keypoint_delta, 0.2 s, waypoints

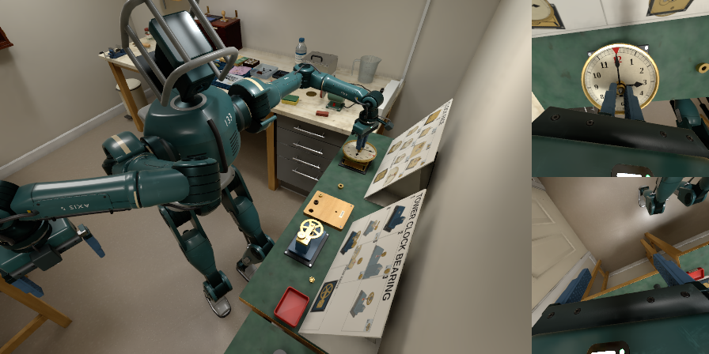R -420 519 265, 0 100 0, 72 0 69, 110. L 373 732 908, 0 100 0, -78 0 -62, 15. Base. Camera 1671, -2 71 71, 100 3 0

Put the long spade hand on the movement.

R500500500 L500502500491500493509500507 B499501500
